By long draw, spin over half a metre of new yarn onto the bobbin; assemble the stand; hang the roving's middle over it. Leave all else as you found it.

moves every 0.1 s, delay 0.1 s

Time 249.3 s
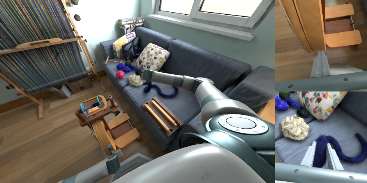C547 R536649430516573567597500478031e602594349 L454725290476590537584501554000e398644225 E474547

R505497501 L449377580524500515500e466469537
R505498502 L437364599526500517500e462459550
R505499502 L466416551516499510500e479477530
R505499503 L519494467499500499500
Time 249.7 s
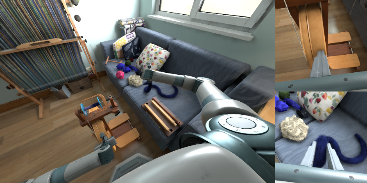C547 R537649431515572567597500478031e603594349 L439692313465575555584500554000e390637234 E474547

R505497501 L555575411484500490500
R505495500 L558628407476500485500
R504497501 L538630438477500486500
R504500503500501500500 L515585474
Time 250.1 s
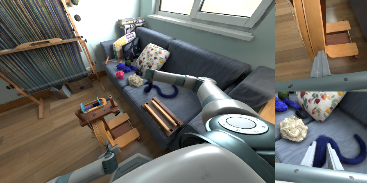C547 R539648432515572567597500478031e604593349 L452712293472586543584501554000e395641228 E474547

R504500503 L493514509498500498500
R505498502 L474441539512500507500
R505497501 L456391568522500513500
R505497501 L439365596527500516500
